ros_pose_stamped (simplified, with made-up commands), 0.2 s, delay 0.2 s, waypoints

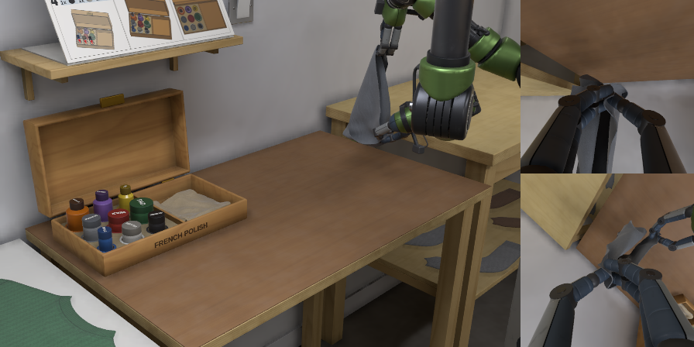R 491 -112 1164, 33 -17 -93, -71 60 -37, 0, tips 0 -4 141, 12 4 143, -12 8 145. L 432 -66 960, 78 -20 -60, 28 96 4, 0, tips 0 8 144, 12 0 145, -12 -1 146. Base. Camera -577 1216 1527, 70 -60 -39, -65 -76 1
right_pose: {position: {x: 0.4905, y: -0.1117, z: 1.1636}, orientation: {x: -0.420, y: 0.888, z: -0.151, w: 0.115}}
right_gripper: {position: 0.0000}
right_thumb: {thumb_x: 0.0000, thumb_y: -0.0039, thumb_z: 0.1411}
right_index: {index_x: 0.0115, index_y: 0.0037, index_z: 0.1433}
right_middle: {middle_x: -0.0115, middle_y: 0.0076, middle_z: 0.1448}
left_pose: {position: {x: 0.4317, y: -0.0662, z: 0.9604}, orientation: {x: 0.136, y: 0.884, z: -0.044, w: 0.446}}
left_gripper: {position: 0.0000}
left_thumb: {thumb_x: 0.0000, thumb_y: 0.0078, thumb_z: 0.1438}
left_index: {index_x: 0.0115, index_y: -0.0004, index_z: 0.1452}
left_middle: {middle_x: -0.0115, middle_y: -0.0009, middle_z: 0.1457}
base: {forward: 0.0000, left: 0.0000, turn_left: 0.000}

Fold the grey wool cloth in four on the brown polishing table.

right_pose: {position: {x: 0.4927, y: -0.1125, z: 1.1600}, orientation: {x: -0.443, y: 0.877, z: -0.142, w: 0.116}}
right_thumb: {thumb_x: 0.0000, thumb_y: 0.0143, thumb_z: 0.1298}
right_index: {index_x: 0.0115, index_y: -0.0097, index_z: 0.1361}
right_middle: {middle_x: -0.0115, middle_y: -0.0103, middle_z: 0.1351}
left_pose: {position: {x: 0.4363, y: -0.0463, z: 0.9645}, orientation: {x: 0.183, y: 0.883, z: -0.036, w: 0.430}}
left_gripper: {position: 0.0010}
left_thumb: {thumb_x: 0.0000, thumb_y: -0.0184, thumb_z: 0.1274}
left_index: {index_x: 0.0115, index_y: 0.0194, index_z: 0.1333}
left_middle: {middle_x: -0.0115, middle_y: 0.0194, middle_z: 0.1336}
base: {forward: 0.0000, left: -0.0001, turn_left: 0.000}
